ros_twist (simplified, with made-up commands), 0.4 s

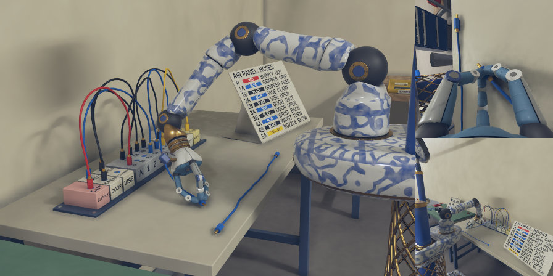R 469 138 20, -50 51 -70, 50 -50 -71, 3, tips 0 -6 142, 11 2 144, -11 2 144. Base. Camera 110 1279 530, 27 -92 -27, -96 -27 -3

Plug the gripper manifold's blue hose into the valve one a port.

twist: {linear: {x: 0.021, y: -0.018, z: 0.102}, angular: {x: -0.06, y: -0.24, z: 0.04}}
gripper: {position: 0.008}
thumb: {thumb_x: 0.000, thumb_y: 0.002, thumb_z: -0.002}
index: {index_x: 0.000, index_y: 0.000, index_z: 0.000}
middle: {middle_x: 0.000, middle_y: 0.000, middle_z: 0.000}
cmd_vel: {linear: {x: 0.000, y: 0.000}, angular: {z: 0.000}}
